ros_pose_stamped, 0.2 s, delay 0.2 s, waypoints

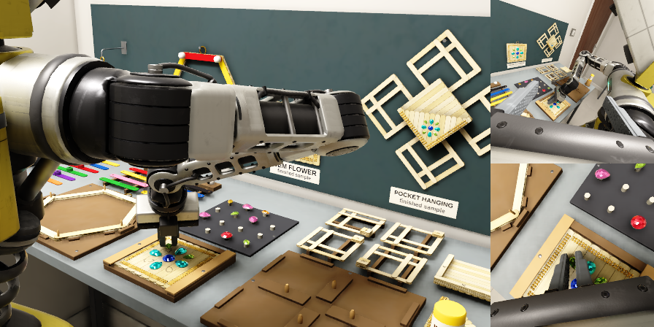R 355 -49 837, 42 26 -87, 53 -85 0, 12. L 208 249 1233, 30 -93 -22, -94 -33 12, 110. Base. Camera -388 -503 1288, 88 35 -32, 37 -93 2
right_pose: {position: {x: 0.3552, y: -0.0494, z: 0.8370}, orientation: {x: -0.928, y: -0.269, z: -0.247, w: 0.071}}
right_gripper: {position: 0.0116}
left_pose: {position: {x: 0.2081, y: 0.2494, z: 1.2334}, orientation: {x: 0.657, y: -0.420, z: 0.482, w: 0.400}}
left_gripper: {position: 0.1100}
base: {forward: 0.0000, left: 0.0000, turn_left: 0.000}

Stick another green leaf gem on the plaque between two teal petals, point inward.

right_pose: {position: {x: 0.3557, y: -0.0487, z: 0.8309}, orientation: {x: -0.928, y: -0.271, z: -0.247, w: 0.071}}
right_gripper: {position: 0.0216}
left_pose: {position: {x: 0.2080, y: 0.2498, z: 1.2330}, orientation: {x: 0.657, y: -0.420, z: 0.482, w: 0.400}}
base: {forward: -0.0005, left: 0.0000, turn_left: 0.000}
